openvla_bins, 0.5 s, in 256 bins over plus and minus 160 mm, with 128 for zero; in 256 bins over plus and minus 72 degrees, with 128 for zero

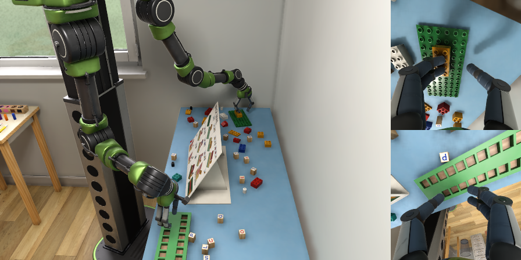R -88 306 1100, 4 85 53, -41 50 -76, 43, tips 0 -31 145, 12 30 147, -12 30 147. L 291 -124 1912, 2 85 53, 99 -10 11, 40, tips 0 29 145, 12 -28 145, -12 -28 145. Base. Camera 1693, -3 -85 -53

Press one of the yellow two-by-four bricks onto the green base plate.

129 127 129 128 128 128 90 128 128 128 128 128 128 128 128 128 128 113 121 128 128 128 85 128 128 128 128 127 129 128 127 129 128 128 128
